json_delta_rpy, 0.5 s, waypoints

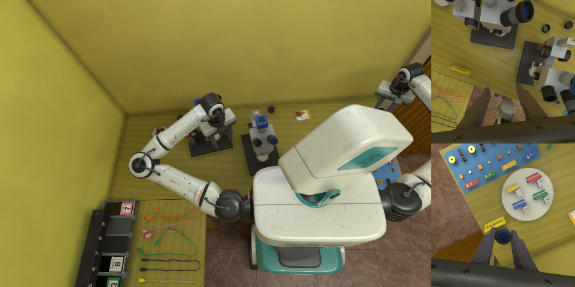R 521 -418 185, 1 1 -100, 55 83 1, 34. L 341 280 328, 0 0 -100, 50 -87 0, 60. Base. Camera -135 156 1240, 45 15 -88, 2 -99 -16

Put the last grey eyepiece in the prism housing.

{"right": {"position": {"x": -2.7, "y": -0.4, "z": 3.0}, "rotation": {"roll": -0.4, "pitch": 0.3, "yaw": 3.5}, "grip": 0.19}, "left": {"position": {"x": 0.1, "y": 0.1, "z": -0.3}}, "base": {"forward": 0.0, "left": 0.0, "turn_left": 0.2}}
